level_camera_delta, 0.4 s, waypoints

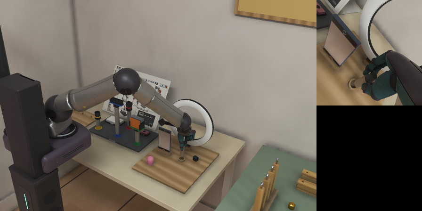R 140 939 1337, 0 100 0, 29 0 96, 14, tips 14 30 124, 24 60 125, 6 59 125, -10 42 56, -22 42 51. Base. Camera 1781, 1 47 88, 100 -2 0

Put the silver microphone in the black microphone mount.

R481406511500500500486t501514496i498492497m500495498r500501500l500500500 B500500500
